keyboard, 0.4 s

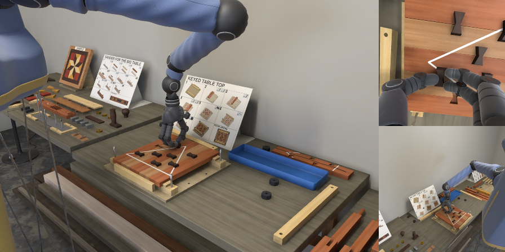R -74 651 1417, 3 100 -3, -65 0 -76, 10, tips 0 -18 159, 15 16 161, -15 14 160. Base. Camera 724, -1 37 93, 100 2 0

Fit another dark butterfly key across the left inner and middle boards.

> a1 f10 x10
